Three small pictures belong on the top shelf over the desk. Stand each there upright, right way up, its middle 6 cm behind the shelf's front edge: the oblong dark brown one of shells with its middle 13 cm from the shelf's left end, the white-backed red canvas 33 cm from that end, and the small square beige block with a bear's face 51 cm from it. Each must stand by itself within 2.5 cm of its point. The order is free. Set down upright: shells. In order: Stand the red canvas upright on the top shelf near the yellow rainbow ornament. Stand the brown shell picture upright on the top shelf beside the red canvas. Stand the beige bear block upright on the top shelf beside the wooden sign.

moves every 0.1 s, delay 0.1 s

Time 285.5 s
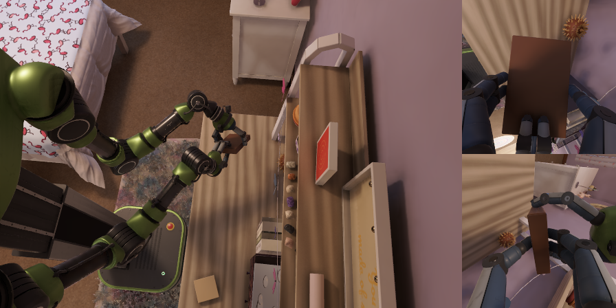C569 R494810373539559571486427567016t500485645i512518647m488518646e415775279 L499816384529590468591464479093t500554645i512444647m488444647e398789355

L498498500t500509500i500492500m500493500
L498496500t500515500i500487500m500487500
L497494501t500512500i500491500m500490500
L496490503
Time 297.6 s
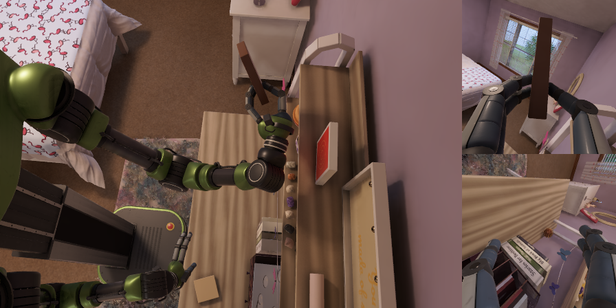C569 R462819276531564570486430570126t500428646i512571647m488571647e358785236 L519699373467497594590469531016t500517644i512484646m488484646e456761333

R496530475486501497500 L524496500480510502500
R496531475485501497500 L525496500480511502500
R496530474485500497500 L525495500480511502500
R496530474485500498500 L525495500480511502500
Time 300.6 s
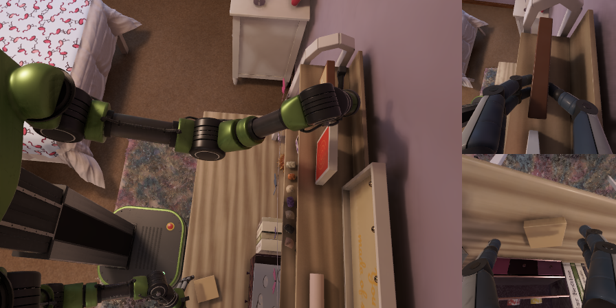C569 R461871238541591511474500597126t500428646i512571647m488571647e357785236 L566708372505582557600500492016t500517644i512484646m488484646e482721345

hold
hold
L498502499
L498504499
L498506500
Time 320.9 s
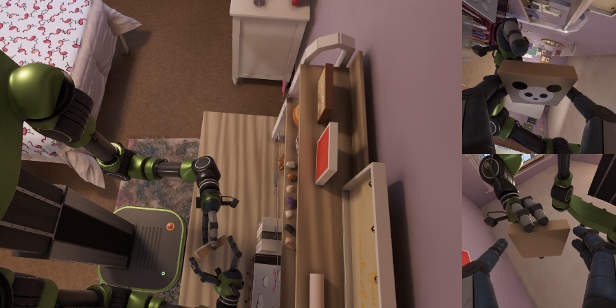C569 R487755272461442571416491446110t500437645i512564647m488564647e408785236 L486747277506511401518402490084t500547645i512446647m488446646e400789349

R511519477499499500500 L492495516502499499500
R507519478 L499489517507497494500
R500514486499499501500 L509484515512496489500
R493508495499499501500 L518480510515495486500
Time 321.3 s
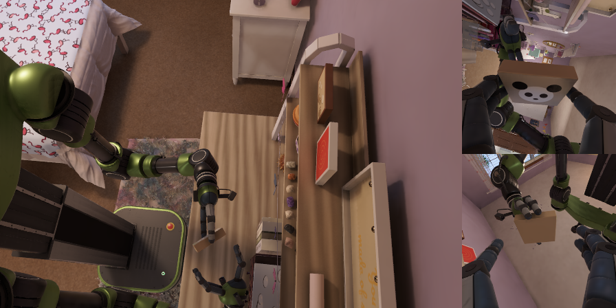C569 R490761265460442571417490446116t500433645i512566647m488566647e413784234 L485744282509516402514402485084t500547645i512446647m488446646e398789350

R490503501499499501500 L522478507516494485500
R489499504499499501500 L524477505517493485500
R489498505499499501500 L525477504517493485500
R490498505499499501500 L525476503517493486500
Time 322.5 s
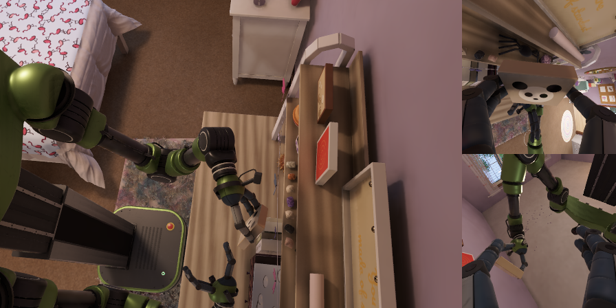C569 R483760267461443572418486444116t500433645i512566647m488566647e405786236 L515719287551556434481433428084t500547645i512446647m488446646e441775343

L529477500517491487500
R496501501499500501500 L529480499517490487500
R496501501 L530481500517490487500
R495501501 L531484499517491487500
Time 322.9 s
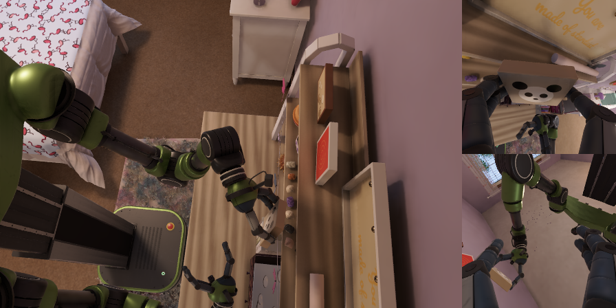C569 R482760268461443572418485444116t500433645i512566647m488566647e405786236 L526712287566559453481453414084t500547645i512446647m488446646e453766338

R495500501 L531485500517491487500
R494500502 L532489500518491487500
R494499503 L533492500518492487500
R493499504499499501500 L535498500518492487500
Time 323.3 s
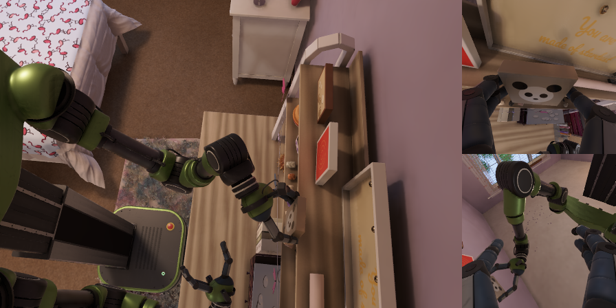C569 R480760268461443572418485444116t500433645i512566647m488566647e403787236 L539707287579555474485476404084t500547645i512447647m488446646e459758331

R492498505 L536504501518493488500
R493498504 L534514501514494491500
R495499503 L530521500509497494500
R497500502 L523522500
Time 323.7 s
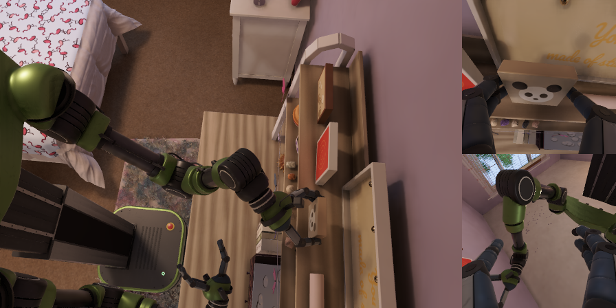C569 R478759269461444573419484444116t500433645i512566647m488566647e401787237 L552708288587548491491497400084t500547645i512447647m488446646e460755326

L516519500
L509514501
L505510501
L502506501
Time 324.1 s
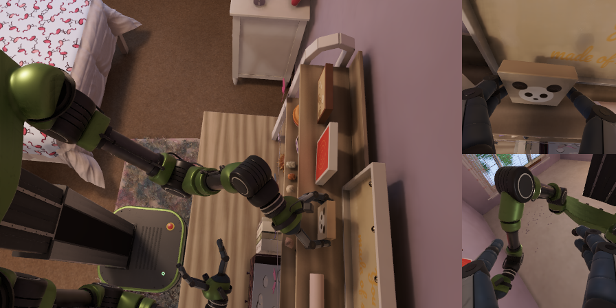C569 R478759269461444573419484444116t500433645i512566647m488566647e400787237 L558715287588547492492499400084t500547645i512447647m488446646e459756327

hold
hold
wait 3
L499499501
hold
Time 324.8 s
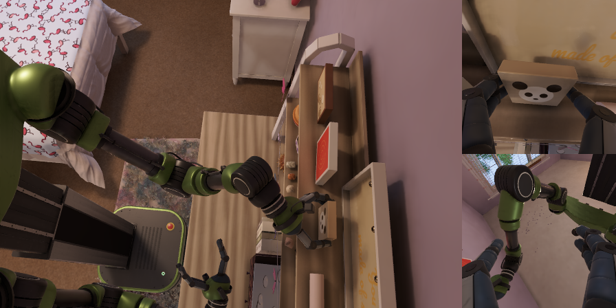C569 R478759269461444573419484444116t500433645i512566647m488566647e400787237 L559716287588547492492499400084t500547645i512447647m488446646e459757327

hold
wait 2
L498502501
L498504501
L498506501
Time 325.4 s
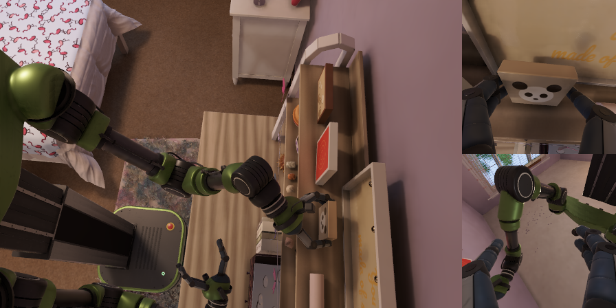C569 R478759269461444573419484444116t500433645i512566647m488566647e401787237 L559716288588547492492499400084t500547645i512447647m488446646e459757327

L499506501
L499506501
L499506501
L498507501
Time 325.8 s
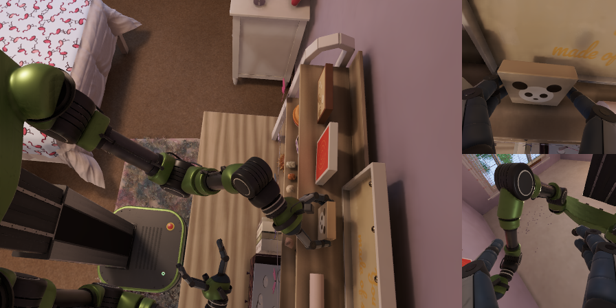C569 R478759269461444573419484444116t500433645i512566647m488566647e400787237 L559718288588547492492499400084t500547645i512447647m488446646e458758328

L499500501
hold
hold
hold
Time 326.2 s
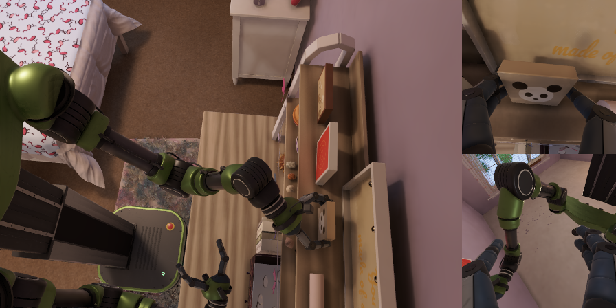C569 R478759269461444573419484444116t500433645i512566647m488566647e401787237 L559718288588547492492499400084t500547645i512447647m488446646e458758328

L498500501
hold
Lt500481498i500515500m500516500
L498500501t500496500i500504500m500504500
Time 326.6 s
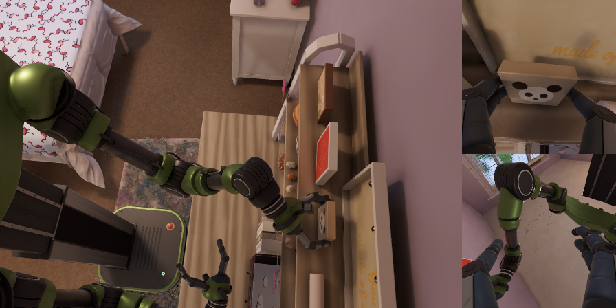C569 R478759269461444573419484444116t500433645i512566647m488566647e401787237 L559718288588547492492499400085t500548645i512446647m488446646e458758328

L497500501t500501500i500499500m500499500
Lt500502500i500498500m500498500
L497499501t500503500i500497500m500497500
L497499501t500506500i500495500m500495500
L496499501t500517500i500487500m500487500
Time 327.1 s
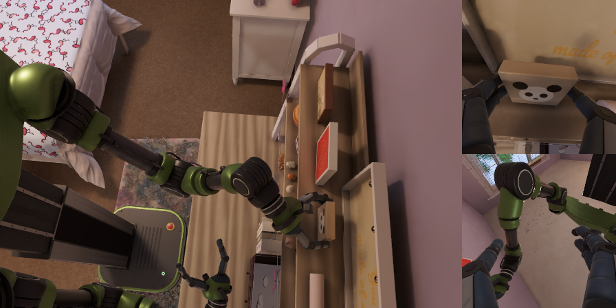C569 R478759269461444573419484444116t500433645i512566647m488566647e401787237 L558717288588547492492499400091t500551645i512443647m488443646e458758328

L494498501t500516500i500488500
L490496501t500511500i500494500m500495500
L484492502
L475488503i500502500
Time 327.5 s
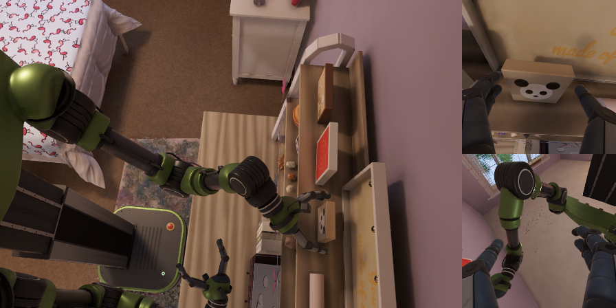C569 R478759269461444573419484444116t500433645i512566647m488566647e400787237 L556716288588547492492499400119t500568645i512432647m488432646e457758328

L463481504500499499500i500501500
L455476503498497499500
L453470500495494497500
L457469496492492495500
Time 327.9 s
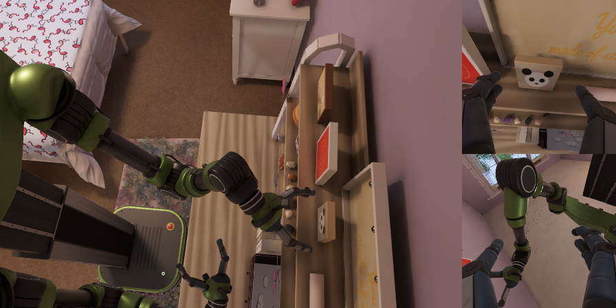C569 R478759269461444573419484444116t500433645i512566647m488566647e401787237 L544709289589546493494498400118t500568645i512433647m488433646e455760326

L465470492491491494500
L474474491490491494500
L479477491491492495500
L482480493493493496500
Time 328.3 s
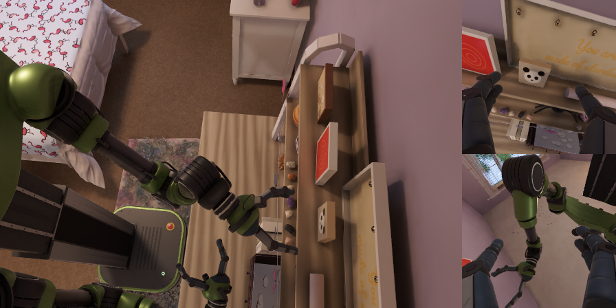C569 R478759269461444573419484444116t500433645i512566647m488566647e401787237 L532699286592539498504487401118t500568645i512433647m488433646e452760320

L485485495495495497500
L490489497496497497500
hold
L497498501499499499500
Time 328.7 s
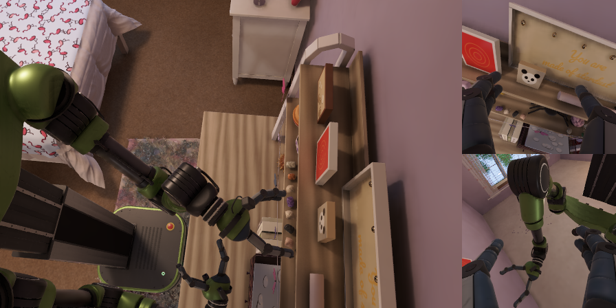C569 R478759269461444573419484444116t500433645i512566647m488566647e401787237 L528693284594535501509480402118t500568645i512433647m488433646e450759315

hold
hold
hold
hold
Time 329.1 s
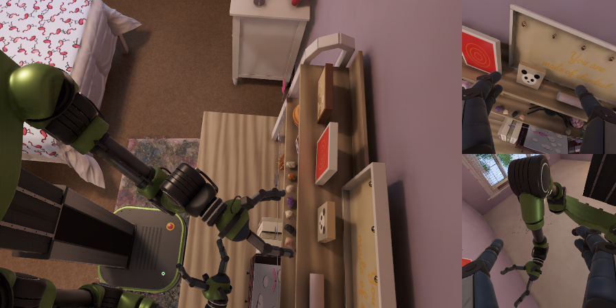C569 R478759269461444573419484444116t500433645i512566647m488566647e401787237 L528693284594535502509480402118t500568645i512433647m488433646e450759315

hold
hold
hold
hold
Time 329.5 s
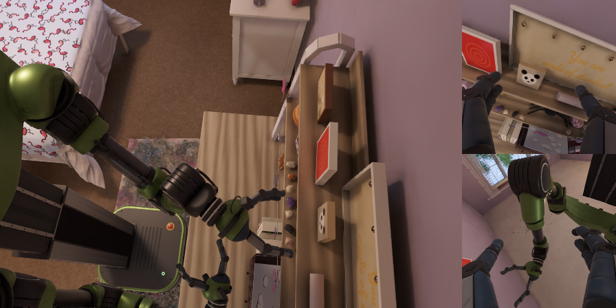C569 R478759269461444573419484444116t500433645i512566647m488566647e401787237 L528693284594535502509480402118t500568645i512433647m488433646e450759315

done
